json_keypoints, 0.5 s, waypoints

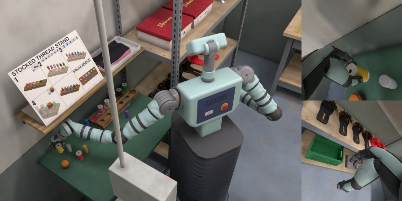R 222 -299 10, 0 0 -100, 100 1 0, 55, tips 13 5 105, 18 73 105, 3 73 106. L 285 807 98, 0 -1 -100, -38 -93 1, 28, tips 13 -18 104, 18 -57 105, 3 -59 105. Base. Camera -938 770 1544, 64 -30 -71, -44 -90 -2
{"right": {"points": [222.4, -298.8, 129.7, 184.8, -299.2, 9.6, 260.2, -298.7, 9.7], "thumb": [12.8, 5.3, 104.7], "index": [17.8, 73.3, 105.4], "middle": [3.4, 73.3, 105.6]}, "left": {"points": [284.8, 807.9, 217.5, 275.6, 784.9, 97.7, 293.7, 829.2, 97.4], "thumb": [13.0, -17.7, 104.4], "index": [18.1, -57.1, 105.2], "middle": [3.0, -59.0, 105.2]}, "base": [0.0, 0.0, 0.000]}

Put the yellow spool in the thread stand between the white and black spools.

{"right": {"points": [222.0, -300.3, 129.4, 185.2, -299.8, 9.1, 260.9, -299.4, 9.8], "thumb": [12.9, 5.1, 104.6], "index": [17.8, 74.0, 105.4], "middle": [3.4, 73.5, 105.6]}, "left": {"points": [321.0, 739.4, 240.5, 313.1, 724.2, 120.6, 328.4, 753.3, 120.4], "thumb": [14.0, -30.2, 101.9], "index": [17.0, -48.6, 103.7], "middle": [3.6, -54.7, 104.3]}, "base": [0.1, -0.2, 0.000]}
